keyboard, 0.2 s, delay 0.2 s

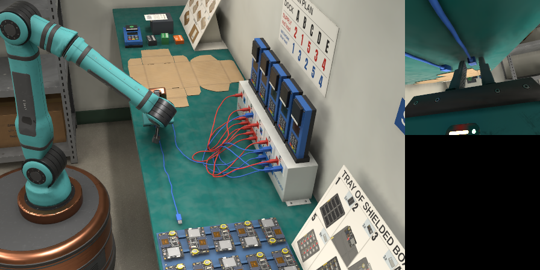R -147 1081 1628, -16 66 73, -98 0 -21, 27. Base. Camera 1098, 2 57 82, 100 -3 0

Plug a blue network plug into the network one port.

> x27
